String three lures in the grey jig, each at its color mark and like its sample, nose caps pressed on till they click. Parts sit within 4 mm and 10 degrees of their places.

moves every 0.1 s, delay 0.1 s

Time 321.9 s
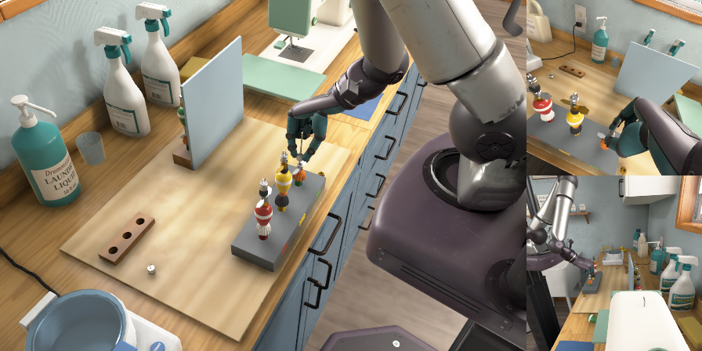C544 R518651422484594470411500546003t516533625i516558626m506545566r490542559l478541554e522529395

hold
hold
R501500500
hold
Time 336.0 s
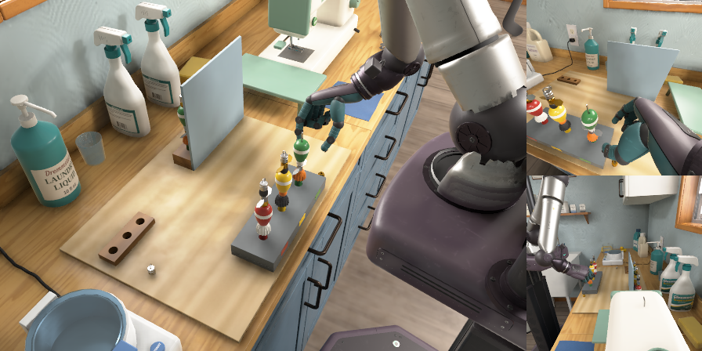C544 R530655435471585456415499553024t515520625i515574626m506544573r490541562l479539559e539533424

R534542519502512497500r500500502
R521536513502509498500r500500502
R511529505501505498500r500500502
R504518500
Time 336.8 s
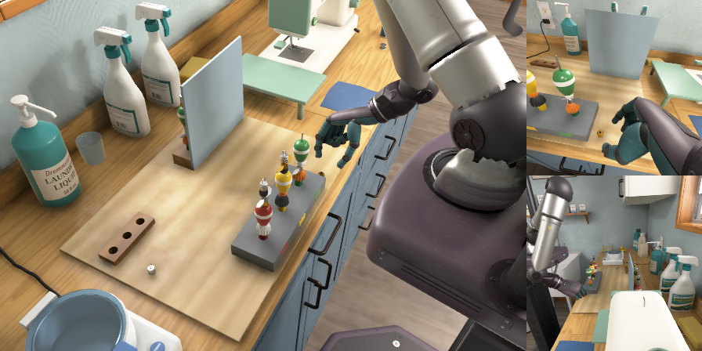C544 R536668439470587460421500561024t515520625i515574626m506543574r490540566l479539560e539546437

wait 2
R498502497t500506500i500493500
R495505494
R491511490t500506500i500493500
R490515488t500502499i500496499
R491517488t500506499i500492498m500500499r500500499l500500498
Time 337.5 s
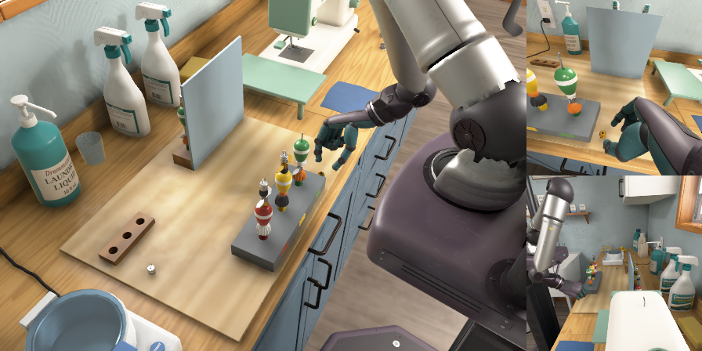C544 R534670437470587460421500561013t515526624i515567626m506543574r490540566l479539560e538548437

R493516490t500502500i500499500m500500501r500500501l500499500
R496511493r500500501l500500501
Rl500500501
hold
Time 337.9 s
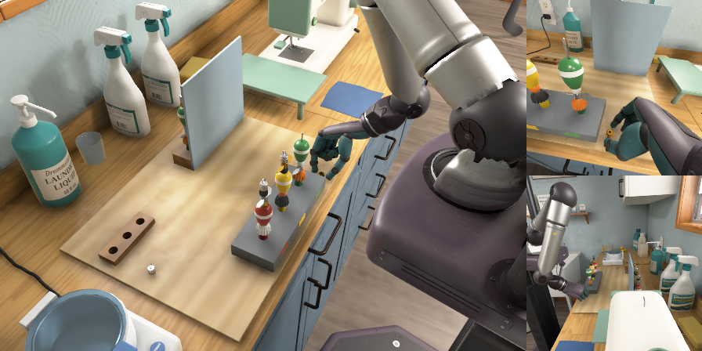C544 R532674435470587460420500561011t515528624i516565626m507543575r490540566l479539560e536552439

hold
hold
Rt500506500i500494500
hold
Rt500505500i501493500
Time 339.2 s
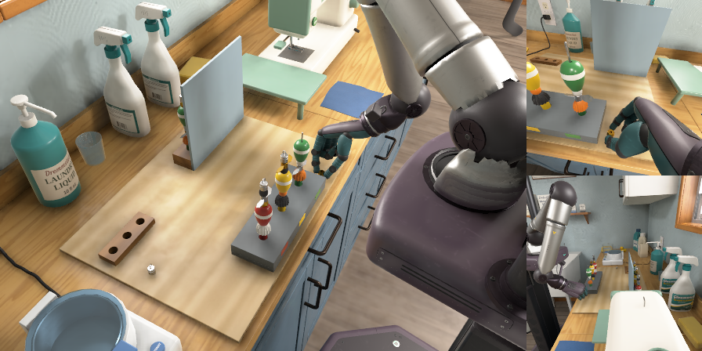C544 R532671435470587460421500561003t515533624i516559625m507543570r490540561l479539555e536548437

R491439492500506501500
R488431490500508501500e516429431
R486428488500508500500m500501498r499501499l500501499
R485427487500508500500
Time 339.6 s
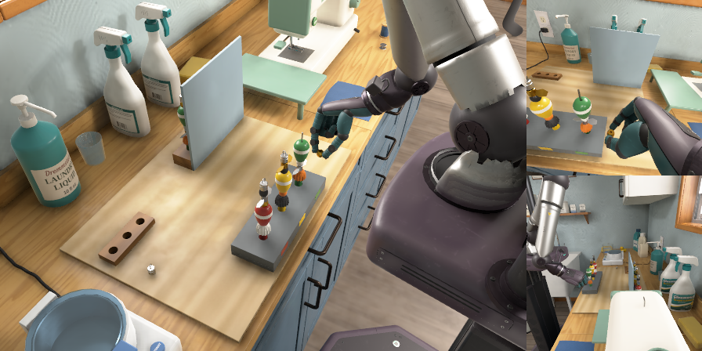C544 R528649432466587463426500568003t515533624i516559625m507544567r490541559l478541554e541527418

R485431486500508500500
R485439485500508501500
R486456486500506501500
R488473488500504501500
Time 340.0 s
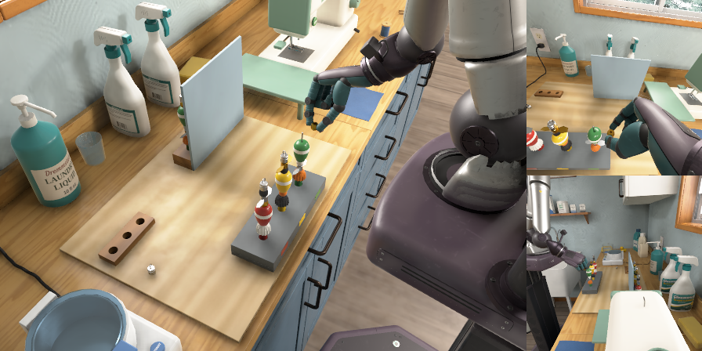C544 R523631428463587466432500573004t515533624i516559625m507545566r490542559l478541553e557510391

R492487491
hold
R498498498
hold
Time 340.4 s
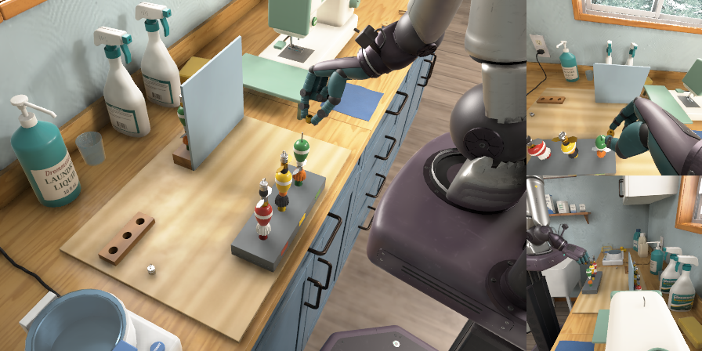C544 R522629426463587466433500574004t515533624i516559625m507545566r490542559l478541553e562508386

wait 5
R501500501
hold
hold
hold
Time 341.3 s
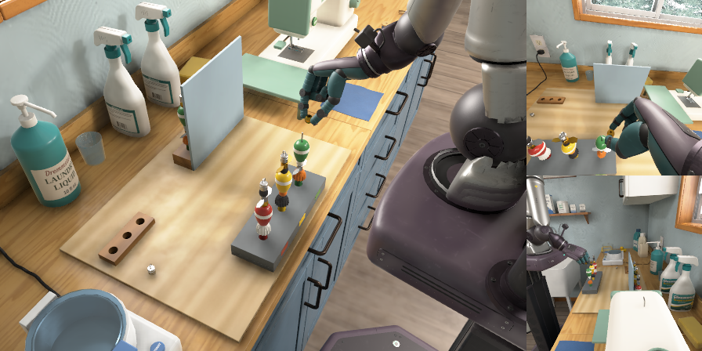C544 R521629427463586466433500574004t515533624i516559625m507545566r490542559l478541553e562508386

hold
R498501496
R495502492
R493503489
R492504488
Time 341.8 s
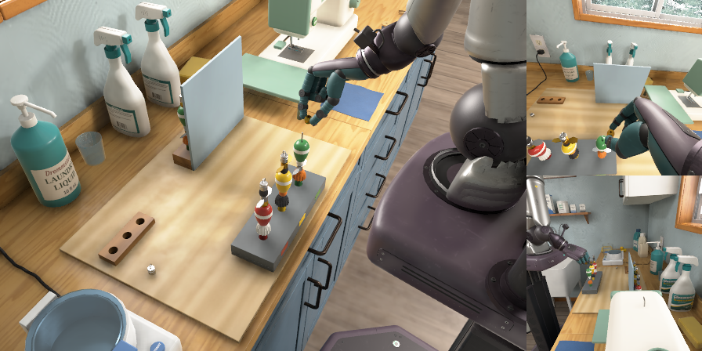C544 R520630425463586466433500574004t515533624i516559625m507545566r490542559l478541553e562508386

R494505491
R497506495
R499507498
R501508499
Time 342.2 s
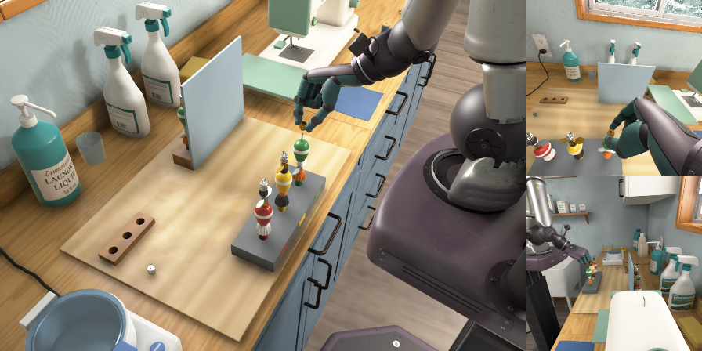C544 R519631423463587466432500574004t515533624i516559625m507545566r490542559l478541553e560508386

R501510500
R501513500
R501515500
R501516500
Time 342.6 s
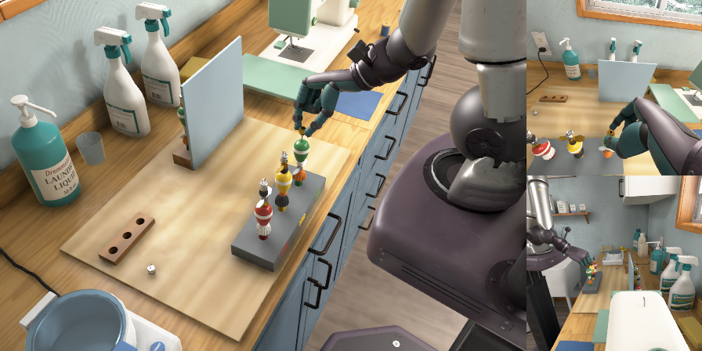C544 R519635423463587466433500574004t515533624i516559625m507545566r490542559l478541553e555510390

R501512500
hold
hold
hold
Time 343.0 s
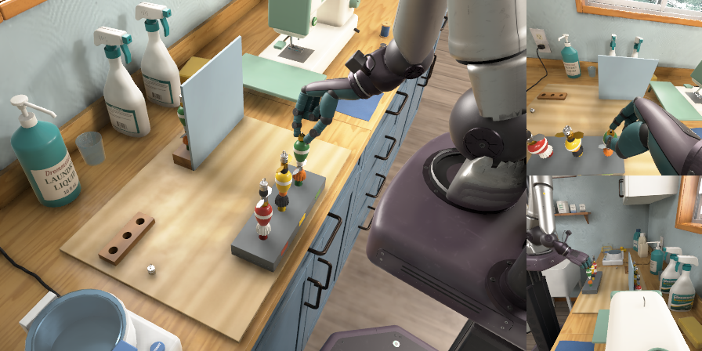C544 R519638423463586466433500574004t515533624i516559625m507545566r490542559l478541553e550513394

hold
R501499500t500505499i501496499
R501497500t500502500i500499500
R501493501t500499500i500501500
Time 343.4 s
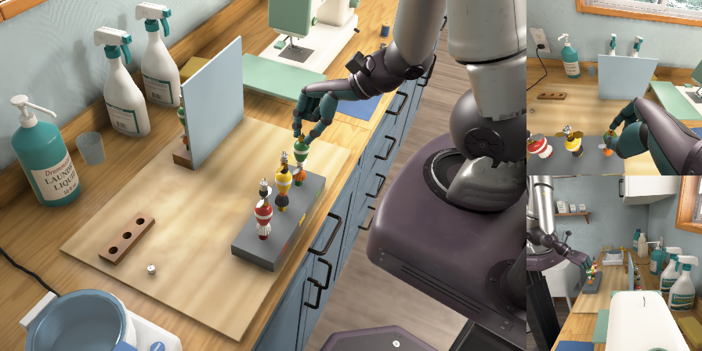C544 R519638423463586466433500574004t515533625i516560626m507545566r490542559l478541553e550513394

R500486500500499500500t500497500i499503500
R491477494500496500500t500495500i499505500
R479470487500493500500
R464471477500489500500t500498500i500503500m500499503r500500502l500499502
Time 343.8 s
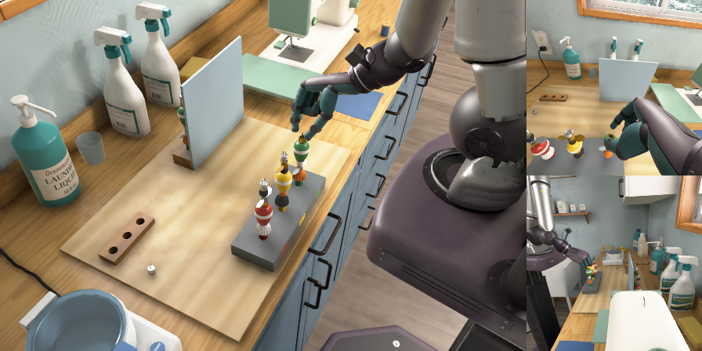C544 R515631421464586465429500571011t515528625i515564626m507545566r490542559l478541553e558509388

R452477471500487500500m500499505r500499505l500499504
R443489468500485500500m500499505
R438501467500484500500r500499503l501499503
R437512467500484500500m499500502r500500502l501499502
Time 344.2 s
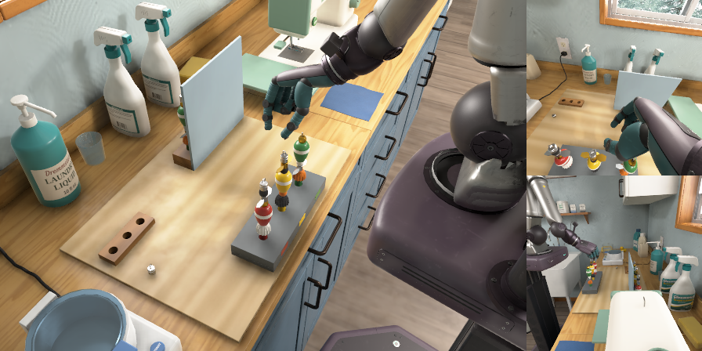C544 R499628411471587460419500559011t515528625i515565626m507543572r490540564l478539558e561508382

R438520467500484500500m499500502r500500502
R440527467500484500500l500500501e440521507
R442532468500485501500
R445536468500485501500
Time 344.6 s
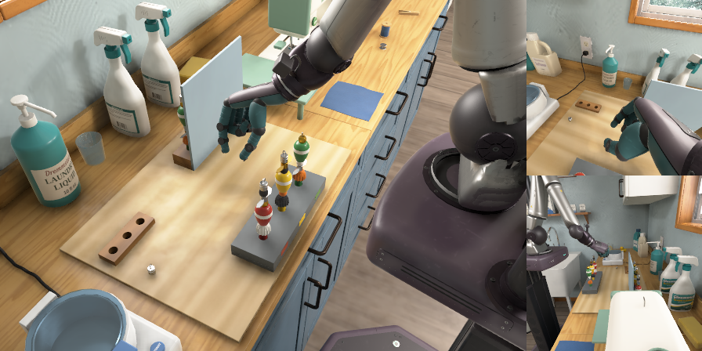C544 R480636401478587455411501545011t515528625i515566626m506543573r490540566l478539559e544513384

R447539467500485501500
R450542467500485501500
R451544467500485501500
R454545468500485500500
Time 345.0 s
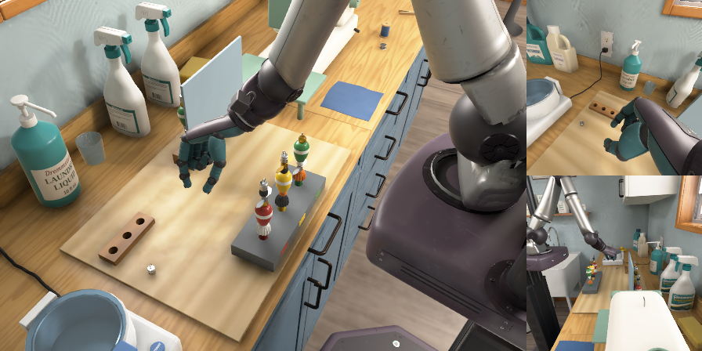C544 R466647392485587453405500532011t515528625i515566626m506543573r490540566l478539559e526523386

R456544469500486500500e451543498
R461543470500487500500
R466541472500489501500
R476534477500492501500
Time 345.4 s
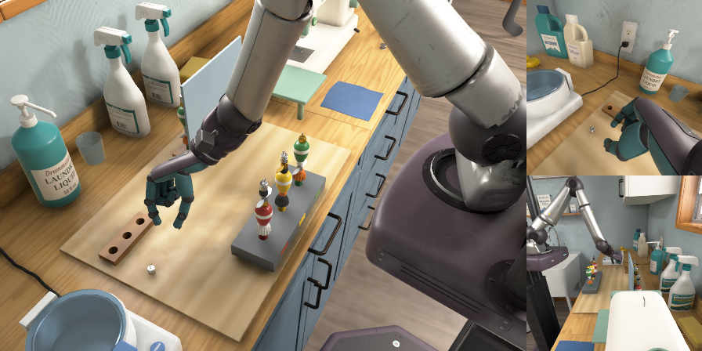C544 R453662382493587451401501516011t515528625i515566626m506543573r490540566l478539559e512536385

R485526483
R493516490
hold
hold
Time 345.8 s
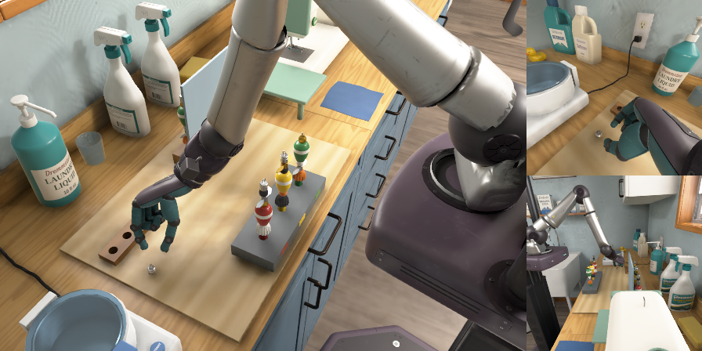C544 R450667379493587450401500514011t515528625i515566626m506543573r490540566l478539559e507542385

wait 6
R502499500
hold
R502498500
hold
hold
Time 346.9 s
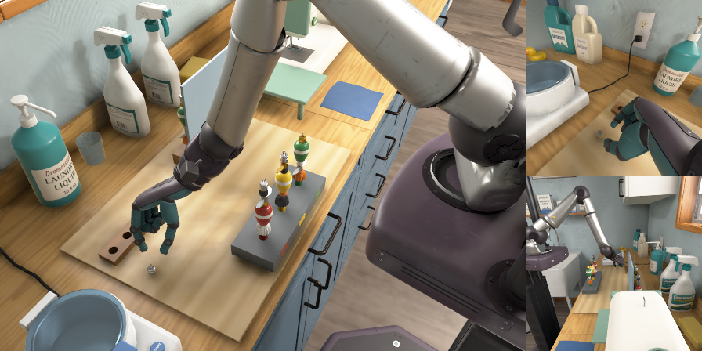C544 R450667378493587450401500514011t515528625i515566626m506543573r490540566l478539559e507542385

hold
R500502497t500501500
R499506492
R498511487500499500500
R498516484
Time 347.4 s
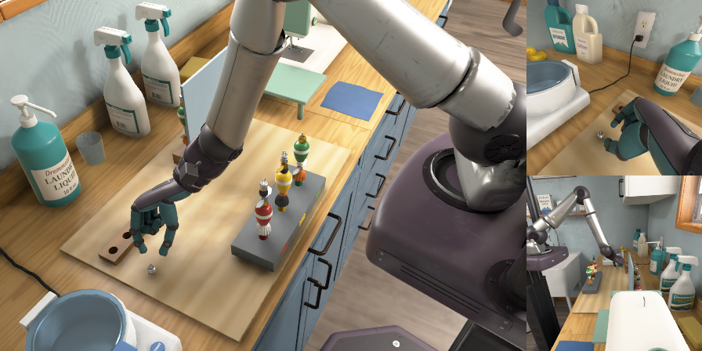C544 R449669377493587450401500514010t515529625i515566626m506543573r490540566l478539559e506544384

R498517485
R499515488
R500510493
hold
